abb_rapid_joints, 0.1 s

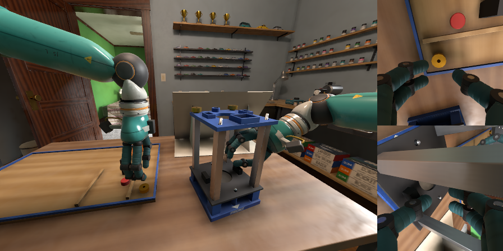R joints 72 33 -56 58 -59 71 97, 527 13 97, -23 78 -58, -17 56 81, 21, tips 0 -20 145, 12 19 146, -12 19 146. L joints 83 71 -82 113 -95 73 79, 421 240 78, 0 0 -100, 96 29 0, 30, tips 0 25 145, 12 -23 146, -12 -23 147. Torso joints 469. Base. Head 19 17. Camera 195 31 285, 90 32 -30, 33 -94 0
T_ROB_R: MoveAbsJ [72.2,32.6,-56.2,58.2,-58.9,70.9,96.9], vmax, fine, tool0;
T_ROB_R: g_MoveTo 21.4;
T_ROB_R: Set_thumb [0.0,-19.6,145.0];
T_ROB_R: Set_index [11.5,18.9,146.5];
T_ROB_R: Set_middle [-11.5,18.9,146.5];
T_ROB_L: MoveAbsJ [82.6,70.6,-81.9,113.4,-94.9,73.3,78.5], vmax, fine, tool0;
T_ROB_L: g_MoveTo 30.5;
T_ROB_L: Set_thumb [0.0,24.7,145.2];
T_ROB_L: Set_index [11.5,-22.8,146.5];
T_ROB_L: Set_middle [-11.5,-22.9,146.7];
Set_torso [469.3];
Set_base [0.0,0.0,0.0];
Set_head [19.4,17.2];

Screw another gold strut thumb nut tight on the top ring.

T_ROB_R: MoveAbsJ [72.1,32.4,-56.3,57.9,-59.0,70.9,96.7], vmax, fine, tool0;
T_ROB_R: g_MoveTo 29.5;
T_ROB_R: Set_thumb [0.0,-26.9,147.8];
T_ROB_R: Set_index [11.5,18.8,146.2];
T_ROB_R: Set_middle [-11.5,18.8,146.2];
T_ROB_L: MoveAbsJ [82.0,70.3,-82.0,113.2,-95.4,72.9,81.0], vmax, fine, tool0;
T_ROB_L: g_MoveTo 30.4;
T_ROB_L: Set_thumb [0.0,24.6,145.1];
T_ROB_L: Set_index [11.5,-22.7,146.5];
T_ROB_L: Set_middle [-11.5,-22.9,146.8];
Set_base [0.0,0.1,0.0];
